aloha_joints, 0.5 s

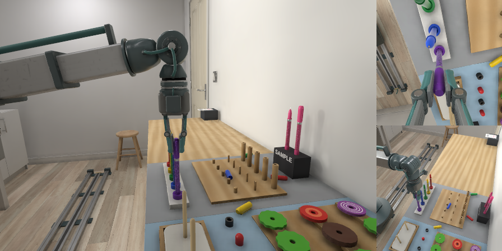R joints 8 100 126 126 0 -100 91, 745 -100 976, 0 0 -100, 99 -17 0, 14. Torso joints 596. Base. Camera 701 -599 1141, 15 96 -22, 99 -15 -2
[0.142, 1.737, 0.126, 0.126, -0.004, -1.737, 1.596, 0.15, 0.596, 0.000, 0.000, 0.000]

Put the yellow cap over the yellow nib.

[0.142, 1.733, 0.125, 0.126, -0.004, -1.733, 1.596, 0.30, 0.596, 0.000, 0.000, 0.000]
